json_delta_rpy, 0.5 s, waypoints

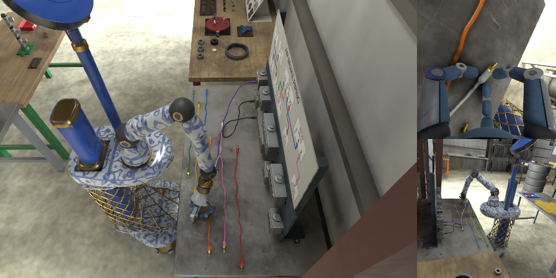R 361 -261 12, -24 -51 -82, -96 -2 29, 28, tips 0 -25 132, 18 10 132, -18 11 132. Base. Camera 475 -745 1305, -4 59 -81, 100 3 -3

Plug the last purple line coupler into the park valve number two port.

{"arm": {"position": {"x": 3.3, "y": 8.9, "z": 22.3}, "rotation": {"roll": 8.3, "pitch": -3.6, "yaw": 8.3}, "grip": 0.19, "thumb": {"thumb_x": 0.0, "thumb_y": 3.2, "thumb_z": 0.6}, "index": {"index_x": 0.0, "index_y": -0.1, "index_z": -0.1}, "middle": {"middle_x": -0.2, "middle_y": 0.0, "middle_z": -0.1}}, "base": {"forward": -0.1, "left": 0.0, "turn_left": 0.0}}
